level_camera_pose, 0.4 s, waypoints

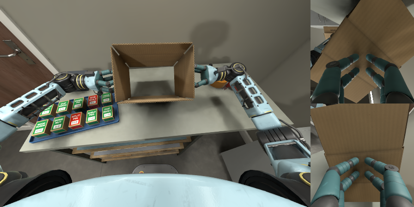R 139 320 365, -99 5 -10, -11 -58 81, 12, tips 18 -15 131, 19 13 130, -19 13 131, -19 -15 131. L -158 321 349, 99 5 11, -11 0 99, 14, tips 19 16 131, 19 -15 131, -19 -14 131, -19 16 132. Base. Head 0 55. Camera 490, 0 82 57, 100 0 0
R535580341401505490489442581012t500500500i500500500m500500500r500500500 L460580337599505511489500599014t500500500i500500500m500500500r500500500 B500500500 E500500

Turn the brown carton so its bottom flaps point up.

R534580341401506489488443581020i500508503r500499500 L461580337599505511489500599014m500494503r500501501 B498486513
